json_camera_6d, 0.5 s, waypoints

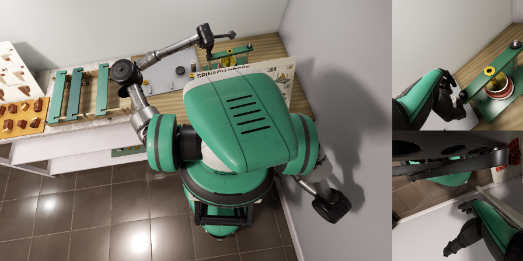R 389 222 1021, 59 80 10, -14 -2 99, 96, tips 15 -12 123, 21 106 124, 4 106 125, -13 107 122, -28 104 102. L 62 -375 967, 8 39 92, 3 92 -40, 20, tips 16 -22 107, 17 -71 108, 6 -44 74, -10 -42 63, -21 -39 59. Base. Camera 1778, -8 -40 -91
{"right": {"position": [0.389, 0.222, 1.021], "rotation": [-0.794, 0.599, -0.105, -0.144, -0.017, 0.989], "gripper": 0.096, "thumb": [0.015, -0.012, 0.123], "index": [0.021, 0.106, 0.124], "middle": [0.004, 0.106, 0.125], "ring": [-0.013, 0.107, 0.122], "little": [-0.028, 0.104, 0.102]}, "left": {"position": [0.062, -0.375, 0.967], "rotation": [0.996, -0.060, -0.060, 0.032, 0.918, -0.396], "gripper": 0.020, "thumb": [0.016, -0.022, 0.107], "index": [0.017, -0.071, 0.108], "middle": [0.006, -0.044, 0.074], "ring": [-0.010, -0.042, 0.063], "little": [-0.021, -0.039, 0.059]}, "base": [0.000, 0.000, 0.000]}

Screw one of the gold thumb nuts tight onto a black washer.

{"right": {"position": [0.389, 0.223, 1.021], "rotation": [-0.794, 0.599, -0.105, -0.144, -0.017, 0.989], "gripper": 0.096, "thumb": [0.015, -0.012, 0.123], "index": [0.021, 0.106, 0.124], "middle": [0.004, 0.106, 0.125], "ring": [-0.013, 0.107, 0.122], "little": [-0.028, 0.104, 0.102]}, "left": {"position": [0.060, -0.377, 0.961], "rotation": [0.996, -0.060, -0.059, 0.032, 0.918, -0.396], "gripper": 0.022, "thumb": [0.017, -0.021, 0.111], "index": [0.017, -0.075, 0.114], "middle": [0.006, -0.044, 0.079], "ring": [-0.010, -0.040, 0.065], "little": [-0.021, -0.039, 0.060]}, "base": [0.000, 0.000, 0.000]}
